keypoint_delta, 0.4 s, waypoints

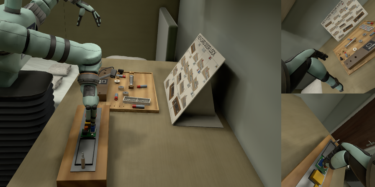R -125 420 694, 0 100 0, 9 0 -100, 0, tips 12 34 104, 14 42 105, 6 37 60. L -246 243 1329, 0 100 0, -99 0 -12, 81, tips 13 10 103, 18 -89 104, 3 -90 105. Base. Camera 1327, 2 41 91, 100 -5 0

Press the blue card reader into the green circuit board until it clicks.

R499513501t501503499i501495498m500500498 L500500502499499498498500499 B500500500
